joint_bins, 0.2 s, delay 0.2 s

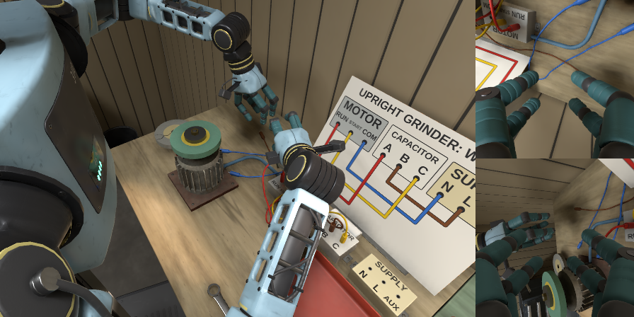R joints 23 17 -37 107 63 -57 137, 461 88 1020, 22 88 -42, 3 -44 -90, 60, tips 19 -39 131, 19 38 132, -19 23 131, -19 -23 131. L joints 75 70 -86 119 76 -65 -12, 468 235 974, 27 -19 -94, -43 85 -30, 35, tips 19 26 131, 19 -26 131, -19 -26 131, -19 25 131. Torso joints 763. Base. Camera 216 -342 1453, 22 66 -72, 95 -33 -2

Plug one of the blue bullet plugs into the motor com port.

127 130 129 130 130 127 127 137 128 128 128 128 128 128 128 128 128 128 128 128 123 126 130 122 129 119 188 80 128 128 128 128 128 128 128 128 128 128 128 128 128 128 128 128
